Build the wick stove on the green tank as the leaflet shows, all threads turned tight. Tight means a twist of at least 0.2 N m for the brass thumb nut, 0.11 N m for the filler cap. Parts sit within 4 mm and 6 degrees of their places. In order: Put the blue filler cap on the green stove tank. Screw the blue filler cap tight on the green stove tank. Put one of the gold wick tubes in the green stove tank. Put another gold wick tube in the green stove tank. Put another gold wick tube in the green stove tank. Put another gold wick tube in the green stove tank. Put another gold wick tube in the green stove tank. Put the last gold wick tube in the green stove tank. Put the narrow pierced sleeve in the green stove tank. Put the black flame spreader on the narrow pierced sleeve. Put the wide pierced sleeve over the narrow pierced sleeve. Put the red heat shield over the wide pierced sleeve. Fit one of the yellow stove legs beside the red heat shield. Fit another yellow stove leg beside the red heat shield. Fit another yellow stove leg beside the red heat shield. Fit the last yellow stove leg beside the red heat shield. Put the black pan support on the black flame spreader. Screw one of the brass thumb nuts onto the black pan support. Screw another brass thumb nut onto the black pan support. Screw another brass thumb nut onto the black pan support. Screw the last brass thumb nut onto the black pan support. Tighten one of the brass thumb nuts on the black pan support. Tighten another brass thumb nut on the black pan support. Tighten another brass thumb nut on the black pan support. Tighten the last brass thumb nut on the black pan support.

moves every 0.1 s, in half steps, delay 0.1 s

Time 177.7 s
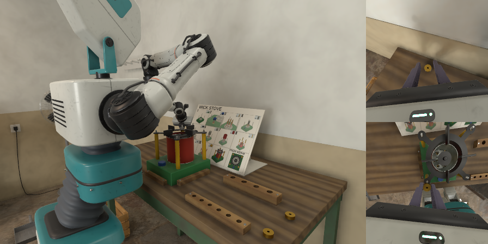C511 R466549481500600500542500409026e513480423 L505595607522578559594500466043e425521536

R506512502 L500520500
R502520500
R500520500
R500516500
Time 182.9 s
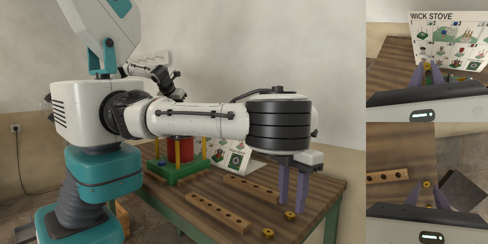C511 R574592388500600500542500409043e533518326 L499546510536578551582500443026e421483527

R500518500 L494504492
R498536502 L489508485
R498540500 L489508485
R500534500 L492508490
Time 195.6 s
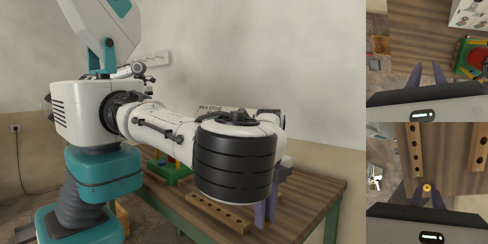C511 R549593375501600500587499550026e513524307 L443550532500600500582500442035e371503537

R459464558500464502500
R459466556500464502500
R459466556500464500500
R459466558500464500500
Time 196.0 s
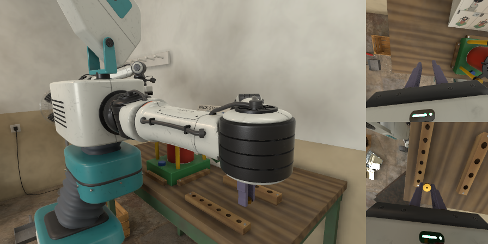C511 R540585387500600500570500571026e522522313 L443550532500600500582500442035e371503537

R459466558500464502500
R459466556500464502500e542472552
R459466556502464500500
R459466556502464500500
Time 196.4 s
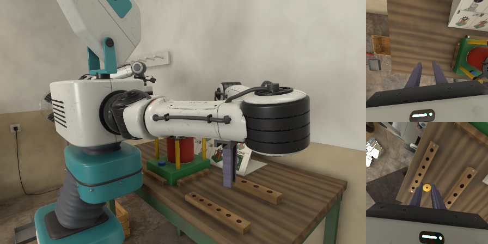C511 R531578400501600500548500588026e532517324 L443550532500600500582500442035e371503537

R457468558500466502500
R459466558500466502500
R459466558502464500500
R459466556502464500500e521462571
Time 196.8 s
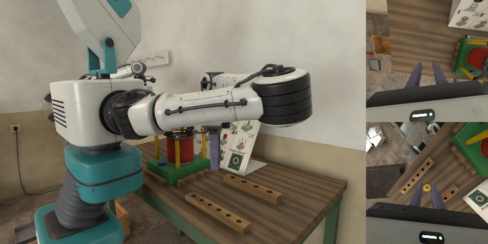C511 R522570413500600500523500597026e540510339 L443550532500600500582500442035e371503537

R459466556500464502500e517460575
R459466556500464502500e513466575
R459466558502464500500e506468576
R459466558502464500500e502468576
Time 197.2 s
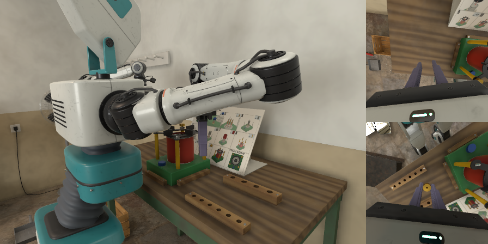C511 R513563425500600500495500600026e545502356 L443550532500600500582500442035e371503537

R459466556500464500500
R459466556500464500500
R459468556500466500500
R459466556502466502500
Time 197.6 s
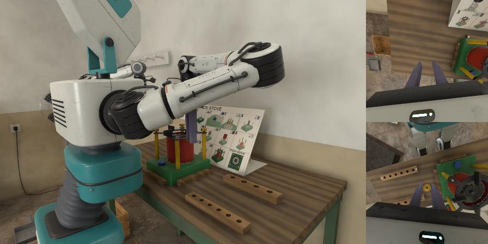C511 R504555438501600499467501595026e544495373 L443550532500600500582500442035e371503537

R459466556502464502500
R461468554502466500500e477478565
R464470552500468500500e475478559
R474486539500476500500
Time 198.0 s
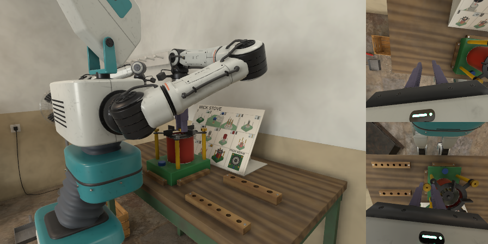C511 R496548450500600500444500583026e541491389 L443550532500600500582500442035e371503537

R485508523502486500500
R494512510502494500500
hold
hold
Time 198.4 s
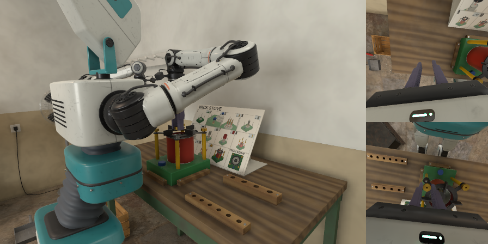C511 R493548455500600500436500577026e538490396 L443550532500600500582500442035e371503537

R496506492500500500500
R493514484
R495520488
R498524496
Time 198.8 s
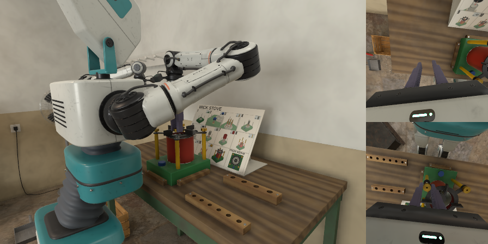C511 R492550453500600500436500577026e539490395 L443550532500600500582500442035e371503537

R500522500
R500518500
R500514500
R500512500
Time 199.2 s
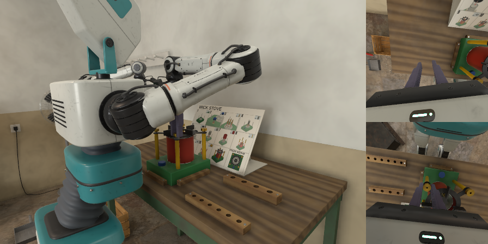C511 R491555453500600500436500577026e540493396 L443550532500600500582500442035e371503537

hold
hold
R500504500500500500510
R500504500500500500509
hold
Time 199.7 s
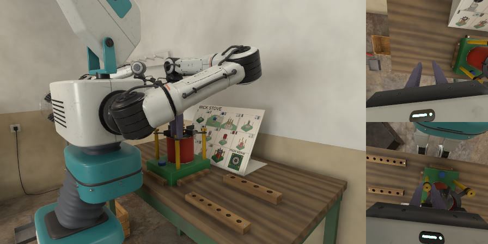C511 R491555453500600500436500577026e540493396 L443550532500600500582500442035e371503537

hold
R500500500500498500500
R500498500500468500500 L504486498500498500500
R498498502500426500500e504514506 L510466496500494500500
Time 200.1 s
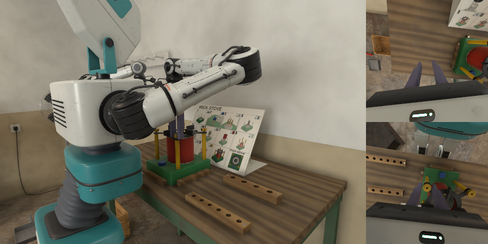C511 R491556453500600500433500574035e540493396 L443550532500600500582500442035e371503537

R500498500500402500500 L525462489500486500500
R500498500500398500500 L541472480500476500500
R500498500500396500500e504522508 L555486473500470500500
R500500500500396500500 L561496471500466500500
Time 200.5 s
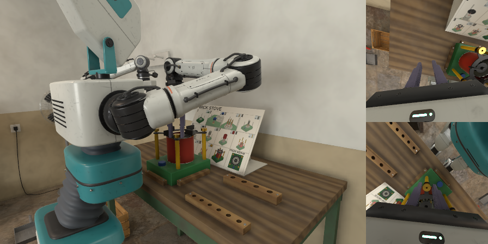C511 R491555453500600500401500511035e541498397 L450543528500600500589500454035e377498537

R500500500500428500500 L563500471498464500500
R500500500500470500500 L563500471500464500500e558470495
L561500471500464500500e558468491
L562498469500464498500
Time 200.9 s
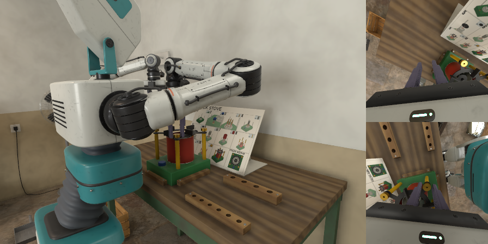C511 R491555453500600500405500468035e541502399 L464543522499600500598501480035e391492537

L563500471500464498500
L563502471500464500500
L561502471500466500500
L561500471500466498500e557480479
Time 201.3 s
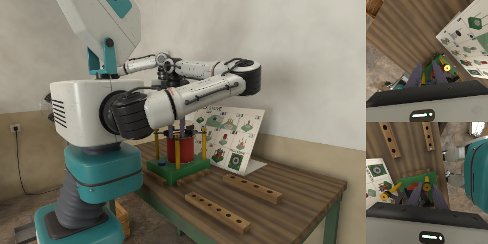C511 R491555453500600500405500469035e542501399 L478543515499600500600501508035e405487534

L561504471500464498500e557482477
L561510471500464498500e557488477
L555528475500470498500
L541546480500478500500
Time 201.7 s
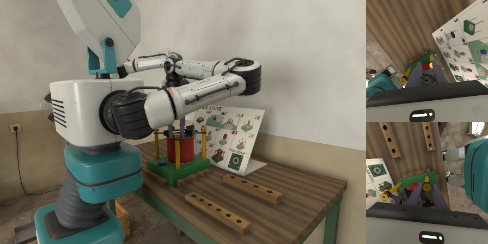C511 R491555453500600500405500469035e542501399 L491545508500600500594500534035e418484529

L525550489500486500500
L510546494500492498500
L502528498500478498500
L500510502500454498500e496490496
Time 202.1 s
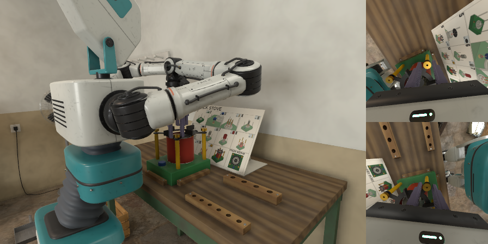C511 R491555453500600500405500469035e542501399 L496555506500600500590500545035e424487528

L500500500500428500500e496482492
L500500500500406500500
L500500500500394500500e497478488
L500500500500392500500
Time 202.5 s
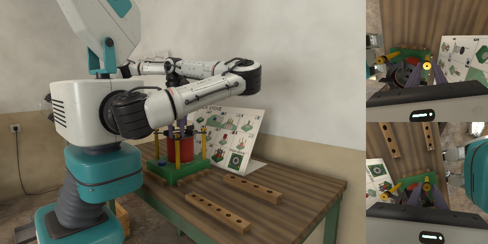C511 R491555453500600500405500469035e542501399 L496556506500600500549500587035e424485527

L500498500500392500500e497476486
L500500500500392500500
L500500500500392500500e499476484
L500500500500392500500
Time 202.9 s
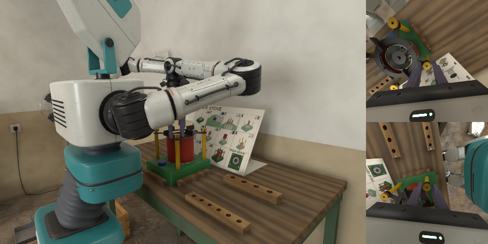C511 R491555453500600500405500469035e542501399 L496556506500600500469500595035e423480523

L500500500500392500500e499474480
L500500500500392500500
L500498500500392500500e498490494
L500500500500392500500
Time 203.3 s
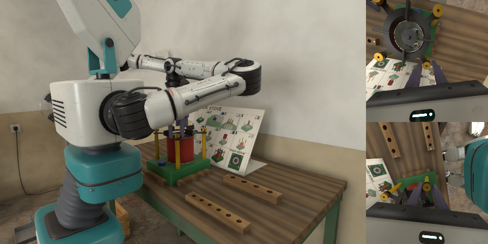C511 R491555453500600500405500469035e542501399 L496556506500600500409500542035e423474519

L500500500500392500500e498498498
L500500500500392500500e498504504
L500500500500404500500
L500500500500422500500
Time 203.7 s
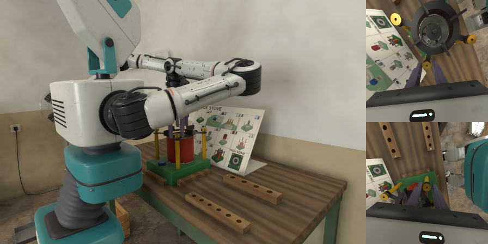C511 R491555453500600500405500469035e542501399 L496556506500600500407500463035e423474519

L500500500500452500500
hold
hold
R500500500500500500465 L500500500500500500465
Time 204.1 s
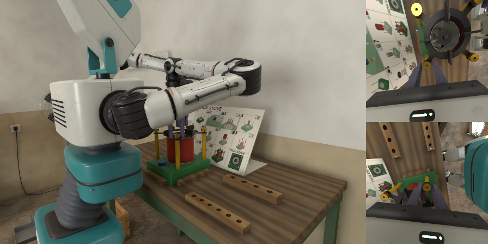C511 R491555453500600500405500469035e542501399 L496556506500600500422499437035e423473518

hold
hold
hold
hold
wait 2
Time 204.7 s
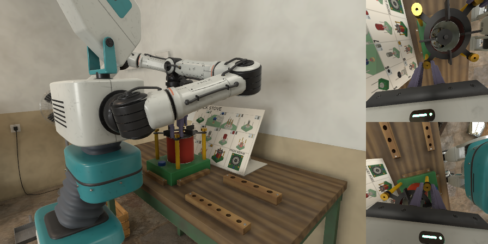C511 R491555453500600500405500469024e542501399 L496556506500600500422499437025e424473518

R500500500500518500500 L500500500500520500500
R500500500500546500500 L500500500500548500500
R500500500500572500500 L500500500500574500500
R500500500500590500500e494472490 L500500500500594500500
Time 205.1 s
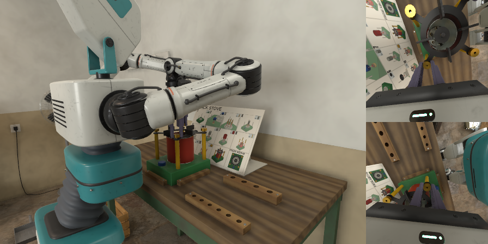C511 R491555453500600500401500485024e541500398 L496556506500600500412500452025e423474519

R500500500500600500500 L500500498500604500500
R500500500500604500500 L500500498500608500500e499522516
R500500500500604500500 L498500498500608500500
R500500500500604500500 L498500498500608500500
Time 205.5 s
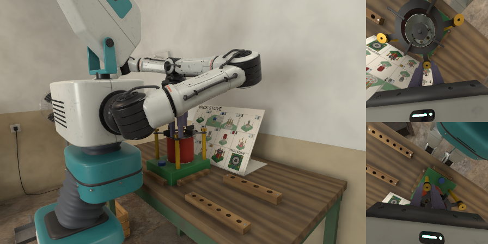C511 R491555453500600500416500555024e540495396 L496556506500600500403500525024e424479523

R500500500500604500500e490472490 L498500500498608500500e501522514
R500500500500604500500 L498500500498608500500
R500500500500604500500 L498500500500608500500
R500500500500604500500e488470489 L498500500500608500500e502518510
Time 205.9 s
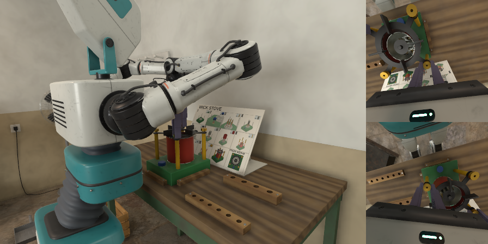C511 R491555453500600500480500598024e538489394 L496556506500600500453500588024e424485526

R500500500500604500500 L498500500500608500500
R500500500500604500500 L498500500500608500500
R500500500500604500500e484468489 L498500502500608500500e504516506
R500500500500604500500 L498500502500608500500
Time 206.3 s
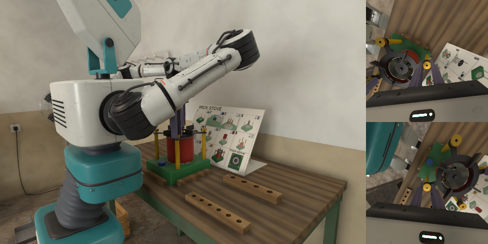C511 R491555453500600500556500583024e536483392 L496556506500600500533500595024e424490529

R500500500500604500500 L500500502500608500500
R502500500500604500500e480466491 L500500502500608500500e504514504
R502500500500604500500 L500500504500608500500
R502500500500604500500 L500500504500608500500
